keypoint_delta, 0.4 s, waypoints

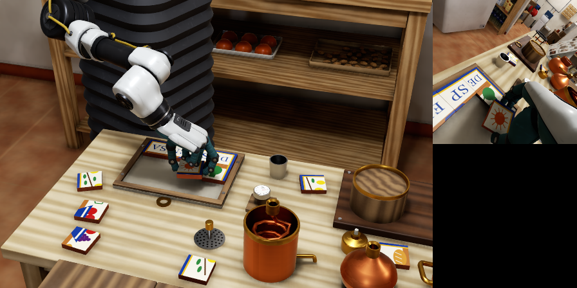R -59 762 1052, 0 100 1, 100 0 -9, 51, tips 15 14 124, 24 79 125, 6 79 125, -10 43 56, -22 42 51. Base. Camera 1579, 0 56 83, 100 0 0

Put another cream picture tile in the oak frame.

R524517480517500506483499487t501512499i499494499m500495499r500499500l500500500
